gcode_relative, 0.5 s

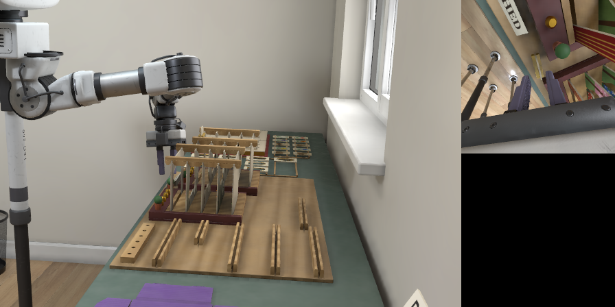R 512 313 74, 10 -19 -98, 98 -17 13, 26. Base. Camera 816 -1447 526, -6 97 -22, 100 7 3

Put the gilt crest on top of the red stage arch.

G91 G1 X5.8 Y-10.5 Z-38.4 A-0.3 B-0.5 C-0.2 S26.4
